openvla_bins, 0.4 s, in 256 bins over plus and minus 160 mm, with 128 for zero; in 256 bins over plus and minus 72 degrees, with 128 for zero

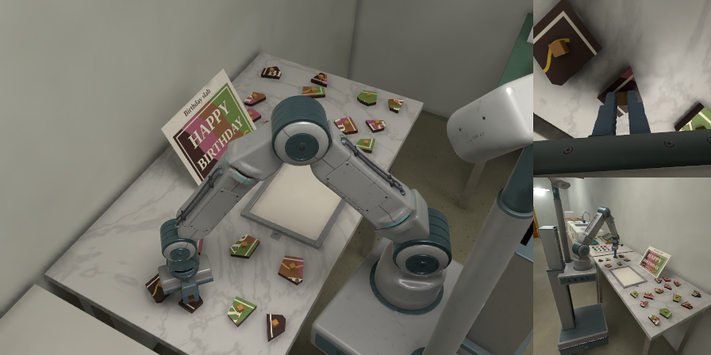R -177 278 1239, 1 68 73, 95 -23 21, 12. Base. Camera 1124, 0 -68 -73

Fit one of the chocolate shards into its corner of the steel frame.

132 109 117 128 128 128 25 128 128 128
